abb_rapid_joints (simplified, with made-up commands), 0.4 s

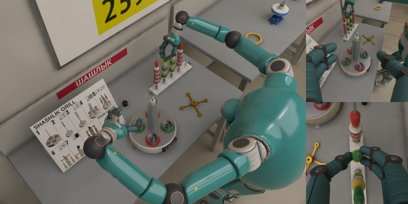R joints 76 50 -34 62 -89 90 -142, 618 -216 228, 12 48 -87, 97 -24 0, 10, tips 0 -15 146, 12 12 147, -12 12 147. L joints 68 83 -25 69 -35 97 -153, 472 346 451, 9 -88 -47, -100 -10 0, 73, tips 0 45 146, 12 -44 147, -12 -44 147. Torso joints 473. Base. Camera 91 804 1334, 31 -51 -80, -86 -51 0
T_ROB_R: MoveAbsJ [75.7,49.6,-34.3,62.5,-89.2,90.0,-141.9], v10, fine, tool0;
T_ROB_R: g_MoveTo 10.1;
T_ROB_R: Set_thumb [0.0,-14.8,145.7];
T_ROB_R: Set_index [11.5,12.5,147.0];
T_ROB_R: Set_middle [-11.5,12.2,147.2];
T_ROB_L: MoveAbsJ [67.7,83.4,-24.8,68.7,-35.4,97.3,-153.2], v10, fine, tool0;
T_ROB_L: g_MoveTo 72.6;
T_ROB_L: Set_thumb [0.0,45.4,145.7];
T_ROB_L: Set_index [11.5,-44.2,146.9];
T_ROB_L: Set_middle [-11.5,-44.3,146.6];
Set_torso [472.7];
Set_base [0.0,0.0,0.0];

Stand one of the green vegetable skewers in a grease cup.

T_ROB_R: MoveAbsJ [77.7,50.3,-34.1,62.7,-88.5,91.8,-140.6], v20, fine, tool0;
T_ROB_R: g_MoveTo 0.0;
T_ROB_R: Set_thumb [0.0,-3.1,141.0];
T_ROB_R: Set_index [11.5,4.1,143.4];
T_ROB_R: Set_middle [-11.5,3.0,143.0];
T_ROB_L: MoveAbsJ [67.6,83.5,-24.8,68.8,-35.3,97.3,-153.2], v10, fine, tool0;
T_ROB_L: g_MoveTo 73.1;
T_ROB_L: Set_thumb [0.0,45.6,145.7];
T_ROB_L: Set_index [11.5,-44.5,146.9];
T_ROB_L: Set_middle [-11.5,-44.6,146.6];
